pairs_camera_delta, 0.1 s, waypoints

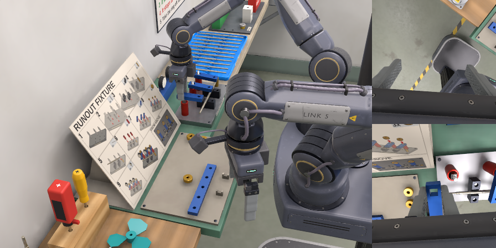R -12 -99 1558, 4 81 59, 30 -57 76, 23. L 110 135 929, 4 80 59, -15 -58 80, 110. Base. Camera 1775, -4 -80 -59

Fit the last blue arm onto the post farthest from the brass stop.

R: position x=+7 y=-24 z=+30 rotation rx=+0.0 ry=+0.5 rz=+0.2 grip=-23 | L: position x=+0 y=+0 z=+0 rotation rx=+0.3 ry=+0.6 rz=+0.2 | base forward=+0 left=+0 turn_left=+0.0
